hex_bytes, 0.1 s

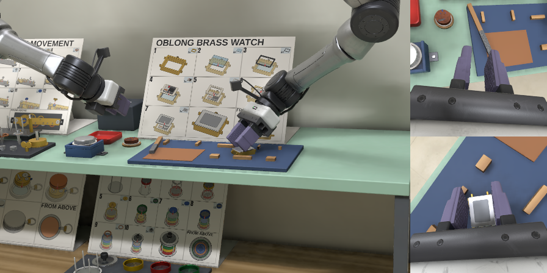R 60 436 1613, -69 65 -33, -43 0 90, 35. L -226 338 1628, 46 58 68, 83 1 -56, 22. Base. Camera 1331, -1 25 97, 100 5 0

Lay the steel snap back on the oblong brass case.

80080080080080080077C800800800800800800C46800800800
